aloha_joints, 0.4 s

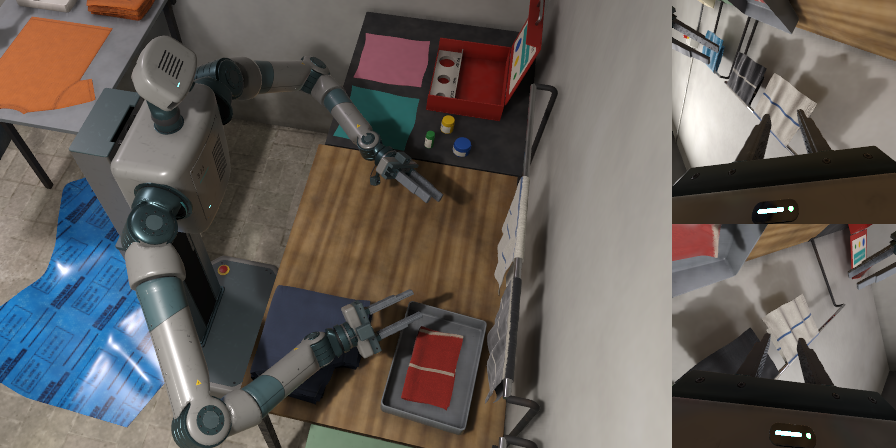R joints 62 59 -96 114 -71 -33 -6, 674 -172 1038, 79 61 6, -52 62 59, 50. L joints 30 51 -51 113 -50 -11 -40, 677 163 1038, 79 -61 7, 52 61 -60, 49. Torso joints 762. Base. Camera 666 -855 2436, -14 53 -84, 98 22 -2
[0.515, 0.892, -0.888, 1.979, -0.868, -0.198, -0.701, 0.38, 1.088, 1.023, -1.682, 1.982, -1.237, -0.577, -0.097, 0.39, 0.762, 0.000, 0.000, 0.000]

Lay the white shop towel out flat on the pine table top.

[0.526, 0.893, -0.902, 1.982, -0.860, -0.209, -0.708, 0.38, 1.086, 1.027, -1.681, 1.981, -1.250, -0.576, -0.083, 0.39, 0.762, 0.003, 0.033, -0.001]
